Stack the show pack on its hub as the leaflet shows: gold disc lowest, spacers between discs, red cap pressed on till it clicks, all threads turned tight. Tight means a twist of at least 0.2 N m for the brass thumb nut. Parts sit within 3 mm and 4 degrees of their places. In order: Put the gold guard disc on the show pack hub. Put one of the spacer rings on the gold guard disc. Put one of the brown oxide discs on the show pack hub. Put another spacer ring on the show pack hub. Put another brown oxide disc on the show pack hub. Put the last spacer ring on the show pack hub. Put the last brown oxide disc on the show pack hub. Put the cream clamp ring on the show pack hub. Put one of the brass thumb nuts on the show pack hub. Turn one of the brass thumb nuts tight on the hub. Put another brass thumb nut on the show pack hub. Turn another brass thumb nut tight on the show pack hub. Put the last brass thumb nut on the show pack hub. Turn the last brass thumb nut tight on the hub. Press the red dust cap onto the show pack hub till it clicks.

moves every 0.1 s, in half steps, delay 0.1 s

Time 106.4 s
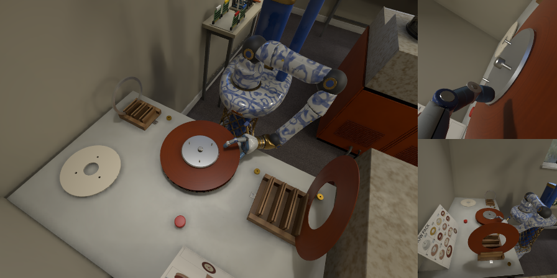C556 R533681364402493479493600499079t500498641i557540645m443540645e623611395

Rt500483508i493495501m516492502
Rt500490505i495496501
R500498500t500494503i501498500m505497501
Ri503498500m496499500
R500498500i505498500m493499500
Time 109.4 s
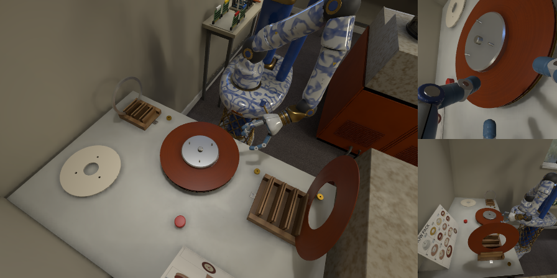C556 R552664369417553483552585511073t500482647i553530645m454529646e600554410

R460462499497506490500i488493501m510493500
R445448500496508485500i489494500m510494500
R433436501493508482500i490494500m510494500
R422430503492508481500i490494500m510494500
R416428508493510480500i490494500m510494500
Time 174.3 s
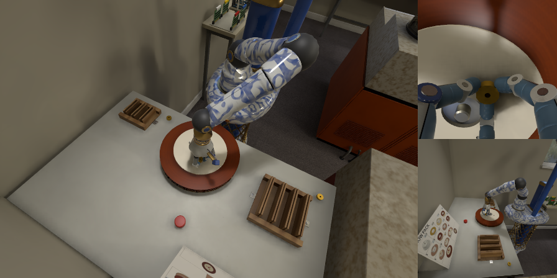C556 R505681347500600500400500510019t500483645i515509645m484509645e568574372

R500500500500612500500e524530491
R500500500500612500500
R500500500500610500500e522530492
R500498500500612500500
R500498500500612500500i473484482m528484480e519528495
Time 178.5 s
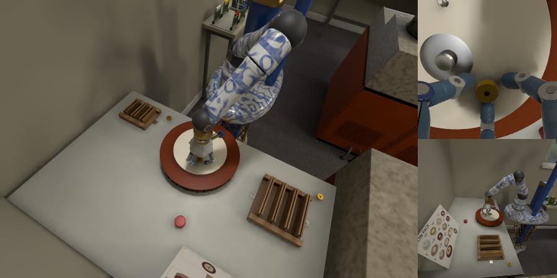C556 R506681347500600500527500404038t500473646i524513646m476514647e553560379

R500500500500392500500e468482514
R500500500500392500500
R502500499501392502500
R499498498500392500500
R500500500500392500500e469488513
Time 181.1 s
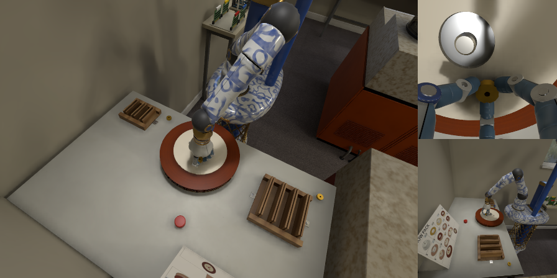C556 R505681347500600500540500408020t500482645i515509645m485508645e553560378

R501498502500610500500e535522486
R501500502500610500500
R503500500500610500500
R500498500500610500500e534528487
R500500500500610500500
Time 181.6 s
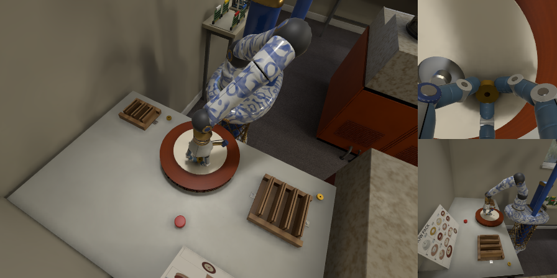C556 R505681347500600500442500418019t500482645i515509645m485508645e562567375

R502500499500610500500e531528490
R500500500499610498500
R502498499500610500500e528528490
R500500500500610500500
R502500499500610500500e526530491
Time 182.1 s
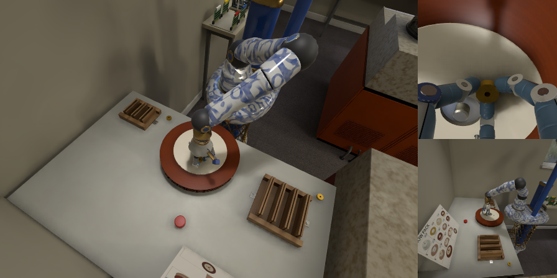C556 R505681347500600501400500507019t500482645i515509645m485509645e569574372

R500500500500610500500
R500500500500610500500e522528492
R500500500500610500500
R500500500500610500500e519526495
R500500500500608500500
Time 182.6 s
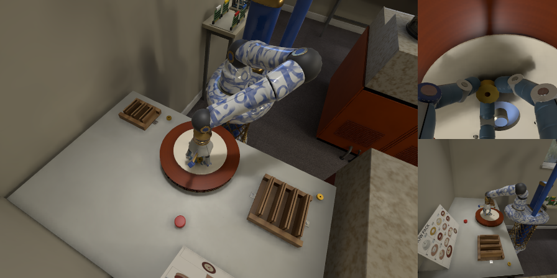C556 R505681347500600500454500589019t500482645i516509645m485509645e574582370

R500500500500610500500e516526494
R500500500500610500500
R500500500500610500500e515524496
R500500500500612500500
R500500500500604500500i474483481e510522497
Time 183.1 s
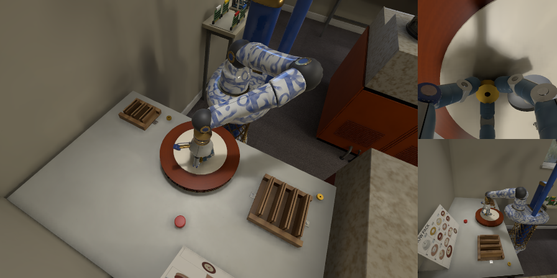C556 R506681347500600500552500586019t500482645i516509645m485509645e578588368

R500500500500564500500
R500500500500524500500
Rt500520490i476485484m523486485
Rt500515493i482488489m517489490
Rt500511495i486491492m513491493
Rt500504498i495497498m505497498
Rt500500499i499500500m500501500
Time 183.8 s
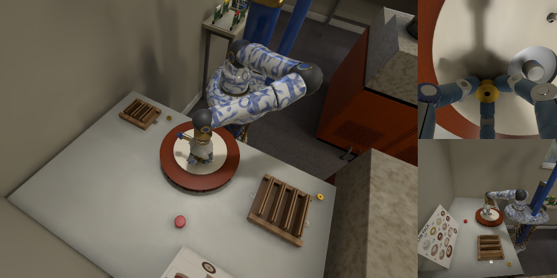C556 R506681347500600500580500559022t500480645i517509646m484509646e579590368

Rt500499500i501500500m499501500
R498500501500496500500t500499500i501501500m499501500
R498500501500482500500t500498500i501501500m498501500
R500498500500464500500t500496499i503502499m497501499
R500498500500432500500m497501499e496490501
R500498500500406500500t500498500i502501500m497502500
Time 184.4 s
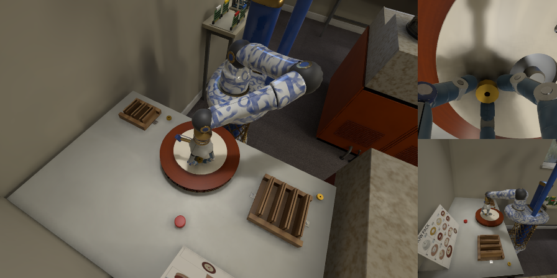C556 R505681347500600500560500580030t500476645i520511645m481511645e578588368

R500500500500394500500t500498501i502501501m497502501e490480503
R500500500500392500500i502502501m497502501
R500498500500390500500t500498501m498501501e490476506
R500498500500390500500i502501501
R500500500500392500500e487476506
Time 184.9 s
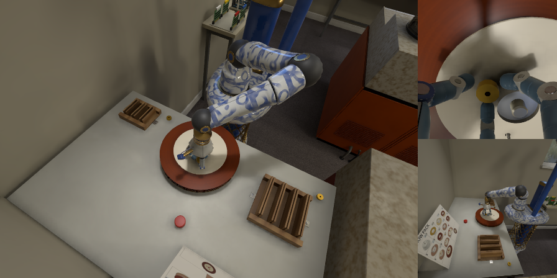C556 R506681347500600500465500594036t500474646i522513646m477513646e574582370

R498500501498392501500
R500500500498390501500m499500500e484474509
R500498500500390500500
R500498500500390500500e481474508
R500498500500392500500
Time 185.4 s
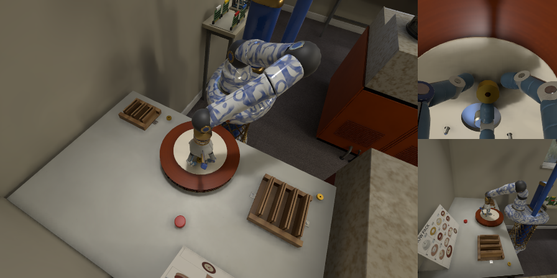C556 R505681347500600500402500520037t500474646i523513647m477513646e569575372

R500500500500392500500
R500500500500392500500e476474509
R500498500500392500500
R500498500501392502500
R500500500498390501500e473474512
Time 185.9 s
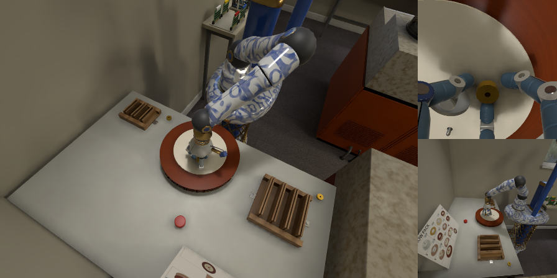C556 R505681347500600500431500428037t500474646i523513647m476513646e562567375

R500500500500390500500
R500498500500392500500
R500498500500390500500e468476514
R500500500500390500500
R500500500501392502500
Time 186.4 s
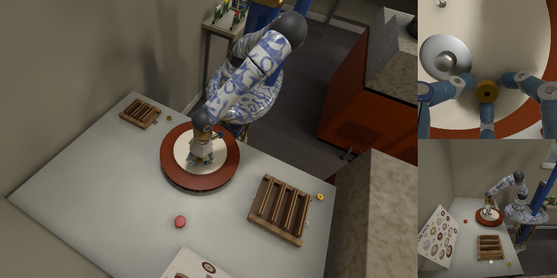C556 R506681347500600500526500403037t500474646i523513647m476513646e554561378

R498498501500392500500e468480514
R501498502500392500500
R500500500500392500500
R500500500500392500500e466486513
R500500500498392501500
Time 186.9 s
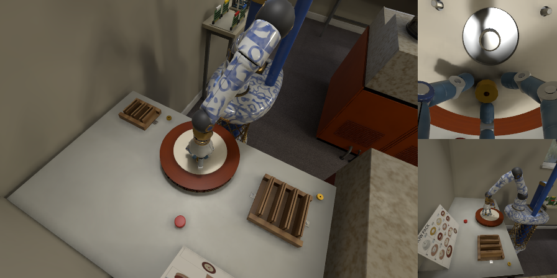C556 R505681347500600500596500471037t500474646i523513647m476513646e544556382

R500500500498398501500
R500500500500438500500
R500500500500478500500
hold
hold
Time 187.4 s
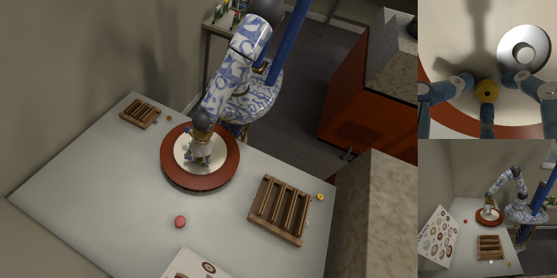C556 R506681347500600500598500519037t500474646i523513647m476513646e539554384

Rt500502500i497499500m502499500
Rt500507500i492496500m507497500
Rt500511500i490495500m510495500
Rt500506498i492495496m508496497
R500500500500502500500t500513493i482490489m517490490
R500500500500504500500t500520489i475485482m524486484
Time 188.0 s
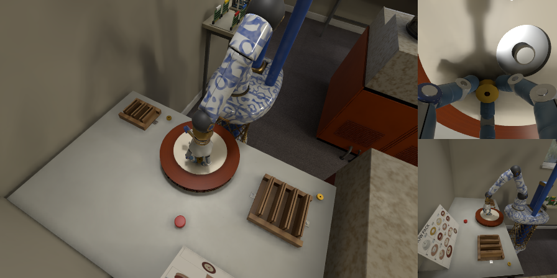C556 R505681347500600500598500518022t500480646i517510646m484510646e539554384

R500498500500512500500t500516492i480488488m518490489
R500496500500526500500
R500498500500560500500e525508489
R500498500500592500500m517489490
R500498500500608500500t500516492i479488487m518488489
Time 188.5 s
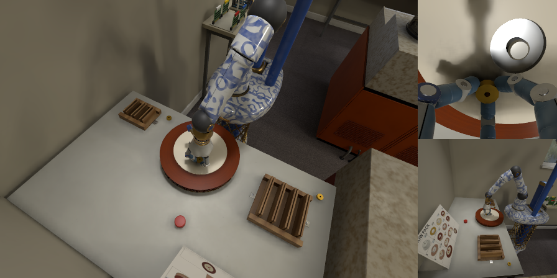C556 R505682347500600500599500485020t500481645i516509645m485509645e544556382

R500498500500610500500t500519490i476487484m521487486e538516486
R500498500500610500500t500521488i473485481m524485483
R501498502499610498500t500522488i472484480m525484482e538520486
R501498502499610498500
R501498502502610499500
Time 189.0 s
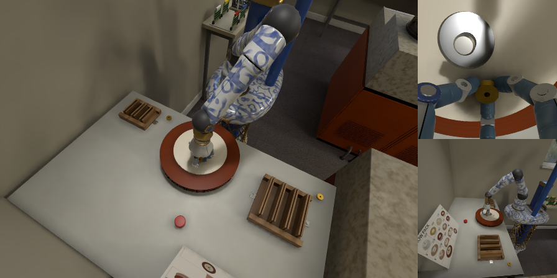C556 R505682347500600500539500408020t500482645i515509645m485509645e553561378

R501498502502610499500e537524485
R501498502500610500500
R501498502500610500500e534526487
R501498502499610498500
R501498502500612500500e532526489
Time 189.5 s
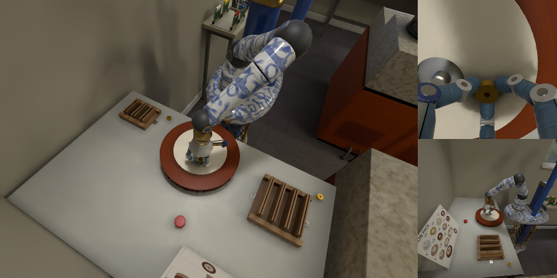C556 R505682347500600500442500419020t500482645i515509645m485509645e562567374

R501498502500610500500
R500498500500610500500e529530488
R500498500500610500500
R500496500500610500500e525528492
R500496500500610500500
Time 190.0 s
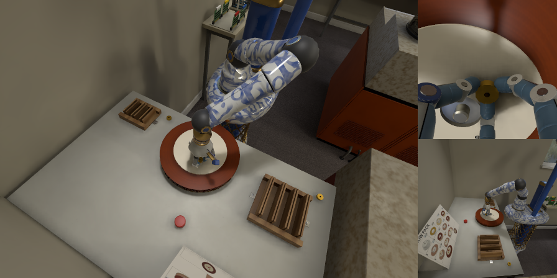C556 R505682347500600500400500508020t500482645i515509645m485509645e569575371

R500498500500612500500e522528492
R500498500500610500500
R500498500500610500500e518526493
R500496500500610500500
R500496500500612500500e519528495
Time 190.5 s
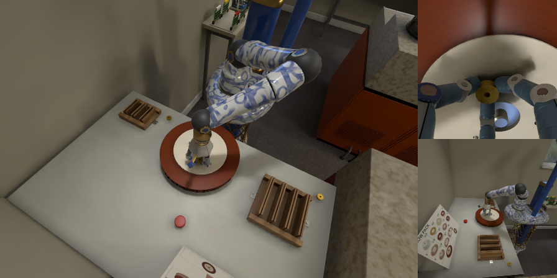C556 R505682347500600500455500589020t500482645i515509645m485509645e574582369

R500498500500610500500
R500498500500610500500
R500496500500612500500e513522497
R500496500500610500500
R500498500500602500500
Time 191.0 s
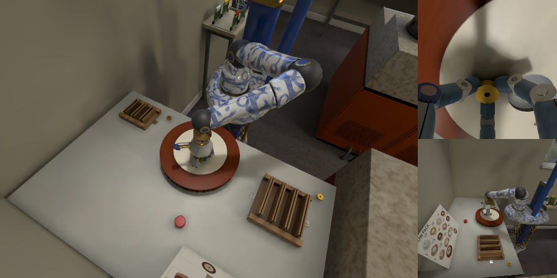C556 R505682347500600500553500585020t500482645i515509645m485509645e578589368

R500496500500564500500e506512498
R500496500500524500500
Rt500519489i476485483m522486484
Rt500516492i480487488m518488489
Rt500515493i482488489m517489490
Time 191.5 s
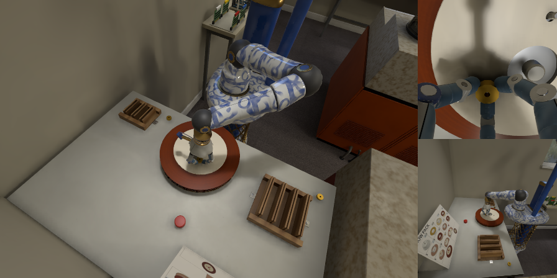C556 R506682347500600500582500558020t500482645i516509646m485509645e579591368

Ri481488488
Rt500515492
R500494500
hold
Rt500517491i479487486m518488488
Rt500519490i477486484m521486486
Rt500521488i474484481m524485483
Rt500511495i486491492m513492493
Rt500499500i500500501m500500501
Ri501500500m499501500
R498496501500498500500t500499500i501501500m499501500
R498498501500490500500t500498500i501501499m498501499
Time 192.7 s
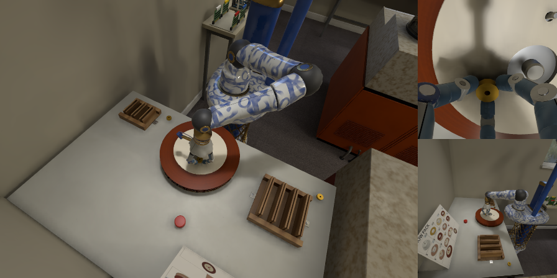C556 R505681347500600500581500558025t500480646i518510647m483510646e579590368

R500498500500474500500t500497499i502501499m498501499
R500498500500448500500t500495500i505503500m495502500
R500498500500418500500t500496501m495502501e495486504
R500500500500398500500t500497501m496502501
R501500502500392500500e491480505
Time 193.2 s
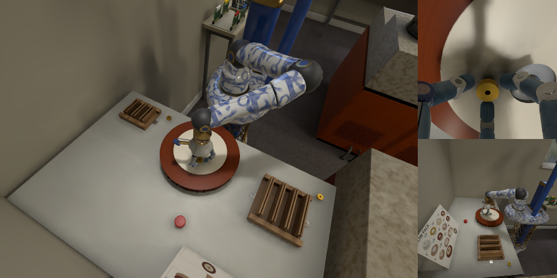C556 R505681347500600500536500593035t500474646i523513646m478513646e577587369

R500498500498390501500
R500500500498390501500e488478505
R500500500500390500500
R500500500501392502500
R498498501498392501500e485474507
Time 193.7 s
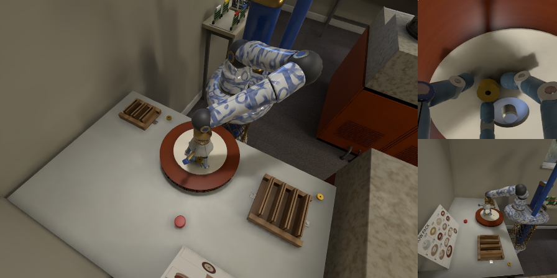C556 R505681346500600500440500580037t500474646i523513646m477513646e573580370

R500498500500390500500
R500500500500390500500
R500500500500390500500e479474510
R500498500500392500500
R500498500500390500500e479474510
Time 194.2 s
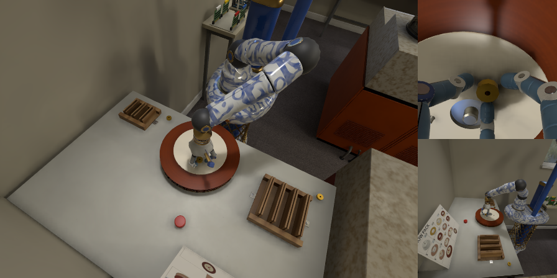C556 R506681347500600500400500491037t500474646i523513646m477513646e568573373

R500498500500392500500
R500500500500390500500
R500500500498390501500e472472513
R500498500498392501500
R500498500501392502500
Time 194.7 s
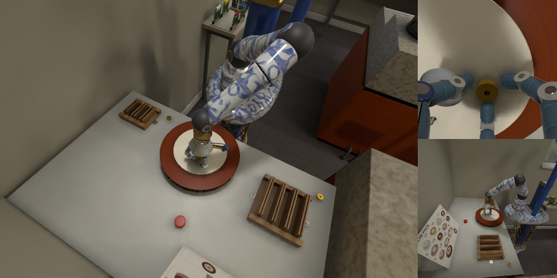C556 R506681347500600499455499411037t500474646i523513646m477513646e560565376

R498498501501392502500e469478510
R500500500500390500500
R503500500500390500500
R500498500500392500500e468482514
R500498500500392500500
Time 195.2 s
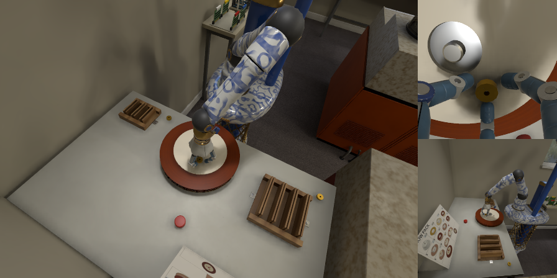C556 R505681347500600500552500415037t500474646i523513646m477513646e551559379

R500500500500392500500
R498500501500390500500e466484513
R500500500501390502500
R502500499500390503500
R499500498498416501500
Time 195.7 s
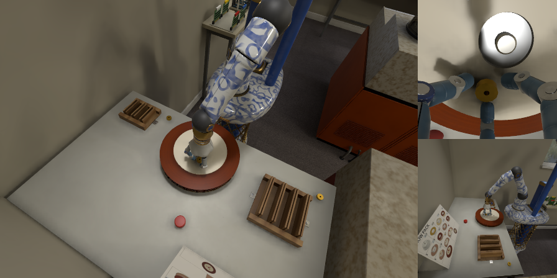C556 R506681346500600500600500501037t500474646i523513646m477513646e542555383

R498500501500460500500
hold
hold
R500498500
hold
hold
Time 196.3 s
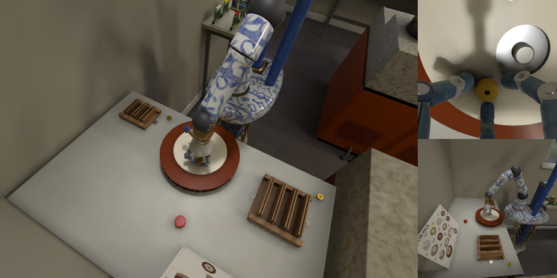C556 R505681347500600500598500518037t500474646i523513646m477513646e540554384

R500502500
hold
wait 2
Rt500505500i495497500m504498500
Rt500510500i491495500m509495500
Rt500503499i496497498m504498498
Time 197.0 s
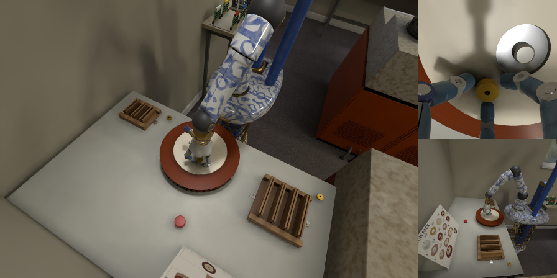C556 R505681347500600500598500518028t500478646i519511647m480511646e540554384

Rt500511495i486492493m515492493
R500500500500502500500t500518491i478487486m521488487
R500498500500504500500i478487487
R500498500500512500500t500515493i481489489m518490490
R500498500499526498500e512504495
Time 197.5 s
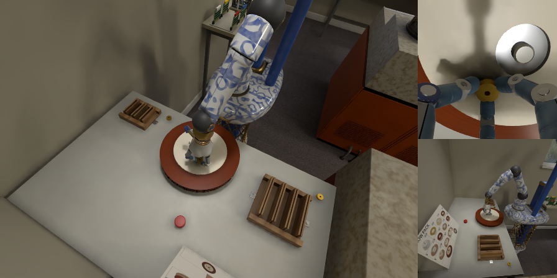C556 R505681347500600500599500514020t500482645i516509645m485509644e540554384

R500498500499560498500i481489489m517489490
R500498500500592500500
R501498502502606499500t500516492i479489488m518488489
R501498502502610499500t500519490i476487485m521486486e538518483
R501500502500610500500t500521488i474486482m524485483
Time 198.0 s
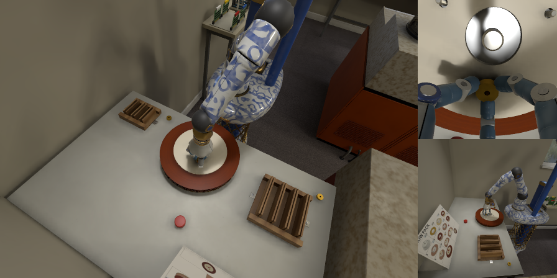C556 R505681347500600500579500438020t500481645i516509645m485509645e548558380

R501500502500610500500t500522488i473485481m525484482e540520485
R501498502500610500500
R501498502500608500500
R501498502500608500500e535524486
R501498502499612498500
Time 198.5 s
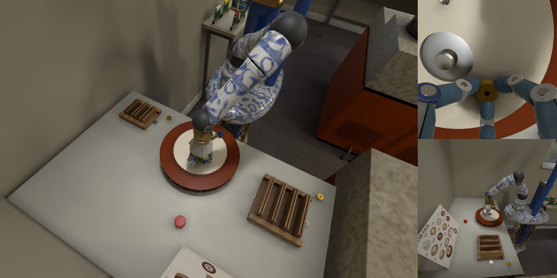C556 R505681347500600500488500401020t500482645i515509645m485509645e558563376

R501498502499610498500e534528487
R501498502500610500500
R503498500500608500500
R503498500499610498500e527528488
R500498500499610498500
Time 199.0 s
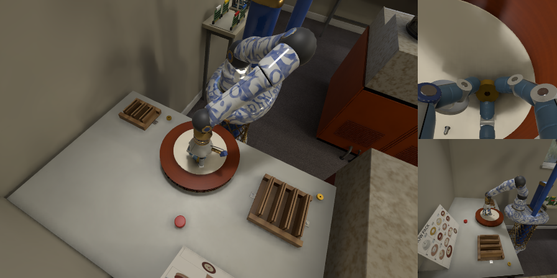C556 R505681347500600500409500458020t500482645i515509645m485509645e566571373

R502498499500608500500
R502498499500610500500e525530489
R502498499500612500500
R502498499500610500500e522528492
R500498500499610498500
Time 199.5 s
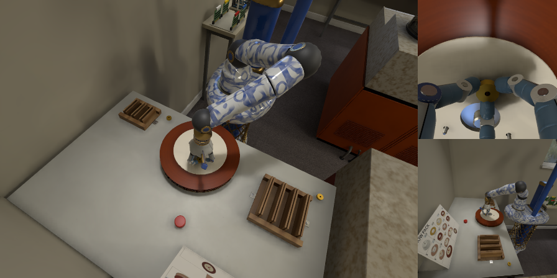C556 R505681347500600500417500556020t500482645i515510645m485509645e572578370

R500498500499610498500e515528493
R500498500500610500500
R500498500500610500500
R500498500500608500500e512522495
R500498500500610500500e516528494
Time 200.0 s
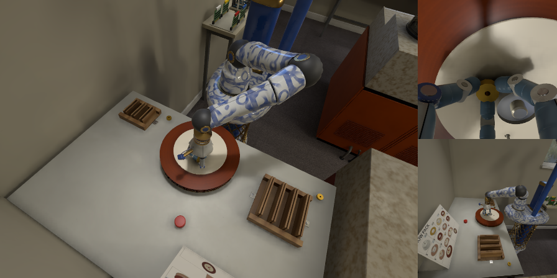C556 R505681347500600500504500600020t500482645i516509645m485509645e576585369

R500498500500610500500
R500498500500610500500e510522497
R500498500502602499500
R500498500500566500500
hold
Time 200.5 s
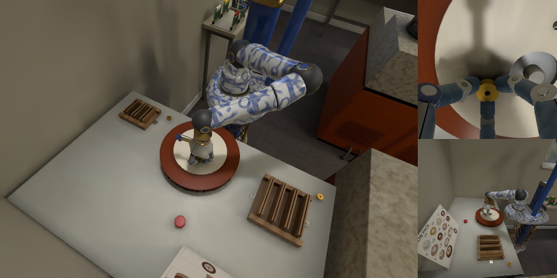C556 R505681347500600500580500560020t500482645i516509645m485509645e579590368

R500498500500504500500t500519489i476485484m523485484
Rt500514493i482489489m517488489
hold
Rt500511495i486491492m513491492
Rt500504498i495497498m505497498
Rt500500499i500501500m500501500
R500498500500498500500t500499500i500501500m499501500
R498498501500496500500t500499500i501501500m499500500
